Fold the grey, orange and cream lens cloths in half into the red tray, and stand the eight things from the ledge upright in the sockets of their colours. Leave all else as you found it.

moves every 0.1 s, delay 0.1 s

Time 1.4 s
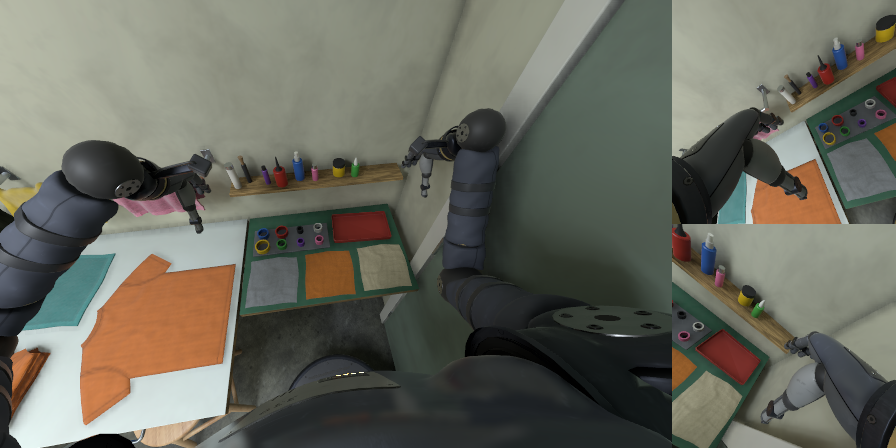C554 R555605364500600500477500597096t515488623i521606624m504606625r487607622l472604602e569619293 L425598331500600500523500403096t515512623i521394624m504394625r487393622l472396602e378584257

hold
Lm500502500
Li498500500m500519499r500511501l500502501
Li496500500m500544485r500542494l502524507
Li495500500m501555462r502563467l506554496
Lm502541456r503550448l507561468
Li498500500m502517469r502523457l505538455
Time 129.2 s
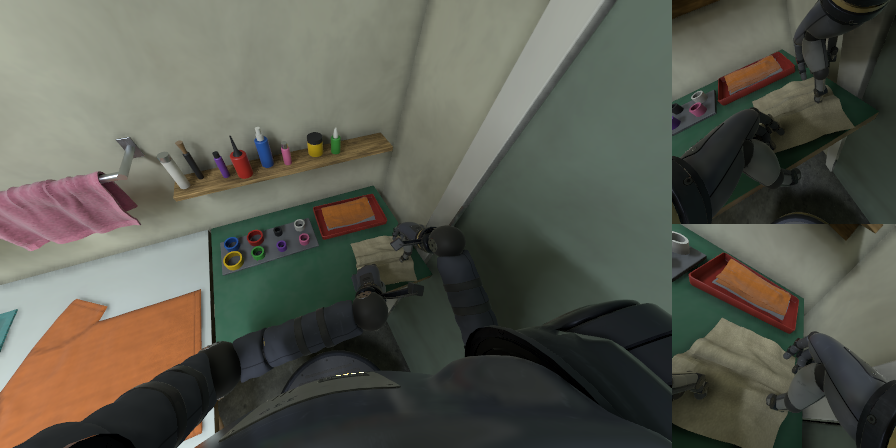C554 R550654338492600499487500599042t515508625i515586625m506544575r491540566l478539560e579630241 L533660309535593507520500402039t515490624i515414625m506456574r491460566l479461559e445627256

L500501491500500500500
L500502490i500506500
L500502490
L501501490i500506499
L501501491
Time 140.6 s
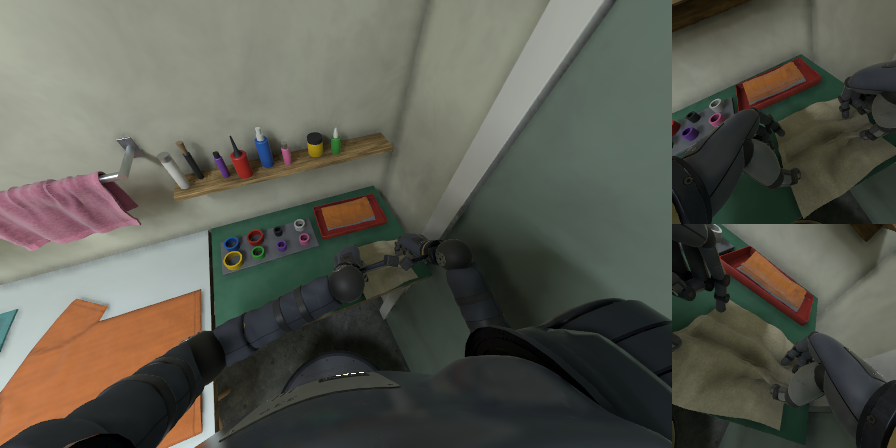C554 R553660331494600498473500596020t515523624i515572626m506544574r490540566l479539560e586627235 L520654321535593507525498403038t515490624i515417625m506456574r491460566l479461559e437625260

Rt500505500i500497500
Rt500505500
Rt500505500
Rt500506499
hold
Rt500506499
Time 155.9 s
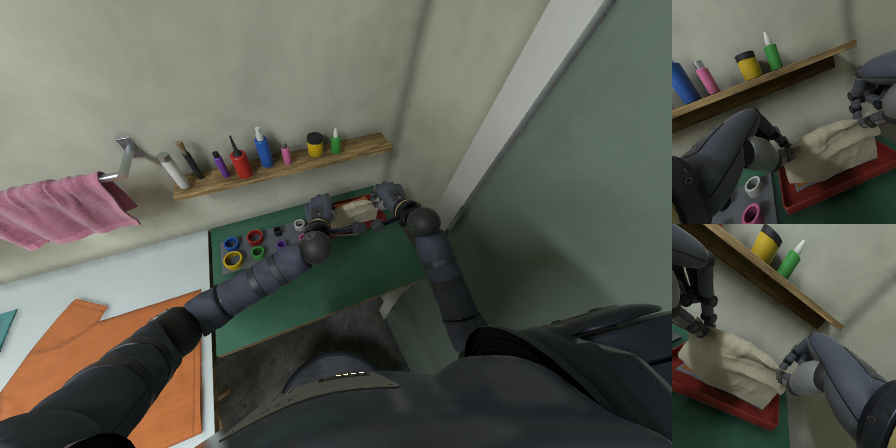C554 R532634368480587545476451584000t515545623i516559624m507545562r490543556l478542551e574632256 L499634359524581553524548416000t517461625i518446626m506455563r490457556l478458551e425616270

R496495512506499502500 L497498509506500502500
R496496513506500502500 L496497510507499502500
R496496513506500502500 L496498511507499502500
R495497513507499502500 L496498511507500502500
R494498514507499502500 L496499512506500502500
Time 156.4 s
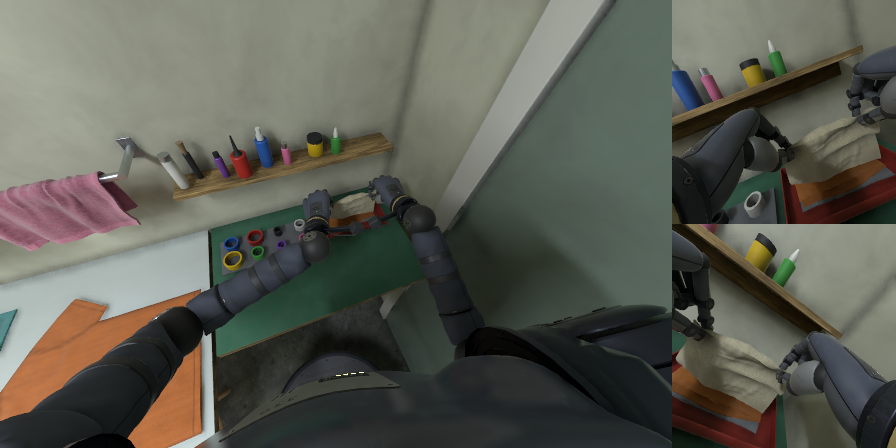C554 R530632375477582553477442578000t515545623i516559624m507545562r490543556l478542551e573631259 L497632365521575562523558422000t517461625i518447626m506455563r490457556l478458551e425616270

R494499514506500502500 L496500511506500502500
R495499514505500502500 L496500511505500501500
R495499514505500502500 L495501511505500501500
R495500514505500501500 L495500511505500501500e500496504
R494501513504500501500 L496500511504500501500
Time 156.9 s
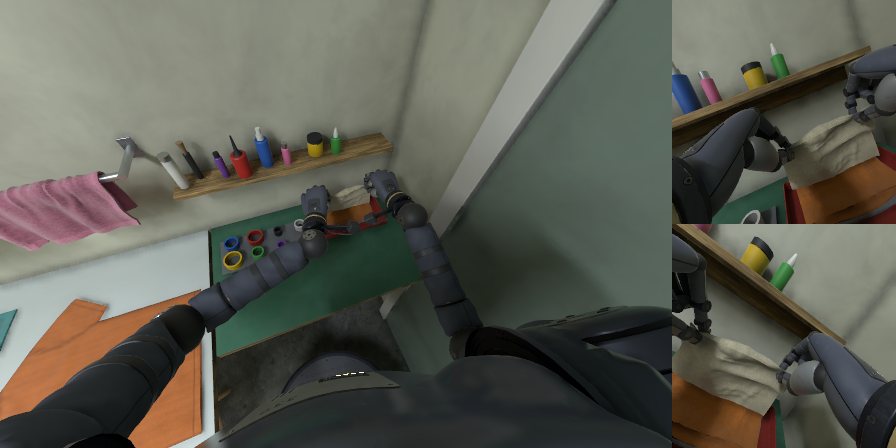C554 R527631382474575561478434572000t515546623i516559624m507545562r490543556l478542551e572631263 L494632371519569569522566428000t517461625i518447626m506455563r490457556l478458551e426616270

R495500513504500501500 L496500510504500501500
R496500510503500501500 L497501507503500501500
R498499507502500501500 L498500505502500501500
R499500504 L499499503
R500500501501500500500 L499499501501499500500
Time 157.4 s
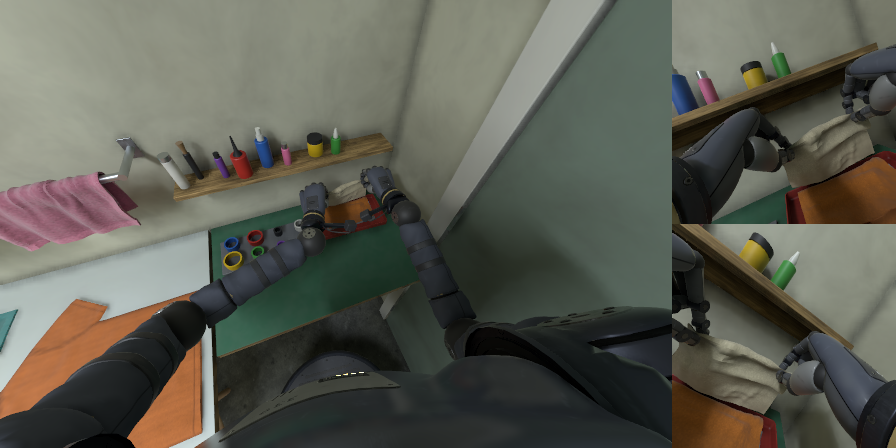C554 R524631388472571565479430568000t515546623i516559624m507545562r490543556l478542551e570630267 L493633375518566573520570432000t517461625i518447626m506455563r490457556l478458551e426615272

hold
L500500500500500500500
R500500500 L500500500
hold
hold
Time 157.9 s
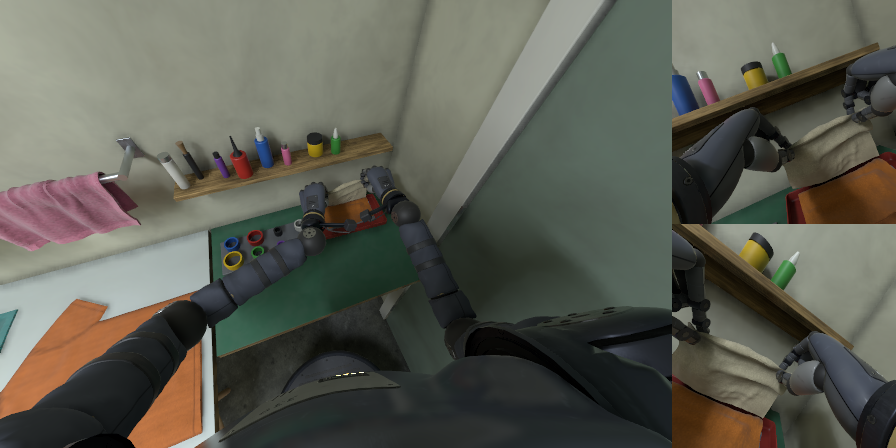C554 R524631388472571565479429568000t515546623i516559624m507545562r490543556l478542551e570630267 L493632376517566573521571432000t517461625i518447626m506455563r490457556l478458551e427615272

hold
hold
hold
hold
hold
